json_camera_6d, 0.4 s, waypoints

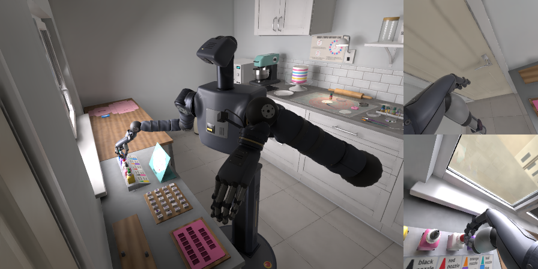R -507 139 1458, 1 90 43, -100 5 -8, 5, tips 15 36 124, 24 55 126, 7 58 125, -10 43 56, -22 42 51. L 71 158 548, 7 90 44, 67 -37 64, 96, tips 15 12 123, 21 -106 124, 4 -106 125, -13 -107 122, -28 -104 102. Base. Camera 860, -7 -90 -44
{"right": {"position": [-0.507, 0.139, 1.458], "rotation": [0.095, 0.428, -0.899, -0.996, 0.045, -0.083], "gripper": 0.005, "thumb": [0.015, 0.036, 0.124], "index": [0.024, 0.055, 0.126], "middle": [0.007, 0.058, 0.125], "ring": [-0.010, 0.043, 0.056], "little": [-0.022, 0.042, 0.051]}, "left": {"position": [0.071, 0.158, 0.548], "rotation": [-0.737, -0.247, 0.629, 0.672, -0.366, 0.644], "gripper": 0.096, "thumb": [0.015, 0.012, 0.123], "index": [0.021, -0.106, 0.124], "middle": [0.004, -0.106, 0.125], "ring": [-0.013, -0.107, 0.122], "little": [-0.028, -0.104, 0.102]}, "base": [0.000, 0.000, 0.000]}

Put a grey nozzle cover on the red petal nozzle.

{"right": {"position": [-0.507, 0.139, 1.458], "rotation": [0.095, 0.428, -0.899, -0.995, 0.046, -0.083], "gripper": 0.004, "thumb": [0.015, 0.036, 0.124], "index": [0.024, 0.056, 0.126], "middle": [0.007, 0.058, 0.125], "ring": [-0.010, 0.042, 0.057], "little": [-0.021, 0.041, 0.052]}, "left": {"position": [0.071, 0.158, 0.549], "rotation": [-0.737, -0.246, 0.629, 0.672, -0.366, 0.644], "gripper": 0.096, "thumb": [0.015, 0.012, 0.123], "index": [0.021, -0.106, 0.124], "middle": [0.004, -0.106, 0.125], "ring": [-0.013, -0.107, 0.122], "little": [-0.028, -0.104, 0.102]}, "base": [0.000, 0.000, 0.000]}
